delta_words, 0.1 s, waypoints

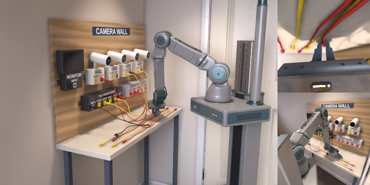R 109 523 2010, -11 66 74, -99 0 -15, 11. Base. Camera 542, 0 19 98, 100 0 0

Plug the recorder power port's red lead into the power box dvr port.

R right 0 ccw 1 close 11 B500500500
